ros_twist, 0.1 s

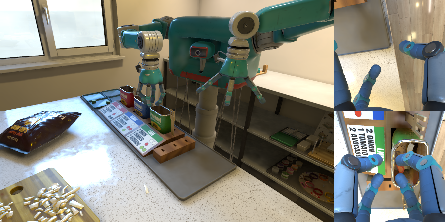R 473 40 147, 0 0 -100, -54 84 0, 30, tips 0 -21 123, 21 0 123, 0 21 124, -21 0 123. L 391 300 209, 2 -4 -100, -92 -39 0, 40, tips 0 26 123, 95 0 110, 0 -26 123, -96 0 109. Base. Camera 976 567 449, -68 -60 -42, -67 74 2

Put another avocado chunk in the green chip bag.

right_twist: {linear: {x: 0.069, y: -0.229, z: -0.020}, angular: {x: -0.01, y: 0.01, z: 0.08}}
right_gripper: {position: 0.030}
right_thumb: {thumb_x: 0.000, thumb_y: 0.000, thumb_z: 0.000}
right_index: {index_x: 0.000, index_y: 0.000, index_z: 0.000}
right_middle: {middle_x: 0.000, middle_y: 0.002, middle_z: -0.009}
right_ring: {ring_x: 0.000, ring_y: 0.000, ring_z: 0.000}
left_twist: {linear: {x: 0.000, y: 0.000, z: 0.000}, angular: {x: 0.00, y: 0.00, z: 0.00}}
left_gripper: {position: 0.040}
left_thumb: {thumb_x: 0.000, thumb_y: 0.000, thumb_z: 0.000}
left_index: {index_x: 0.000, index_y: 0.000, index_z: 0.000}
left_middle: {middle_x: 0.000, middle_y: 0.000, middle_z: 0.000}
left_ring: {ring_x: 0.000, ring_y: 0.000, ring_z: 0.000}
cmd_vel: {linear: {x: 0.000, y: 0.000}, angular: {z: 0.00}}
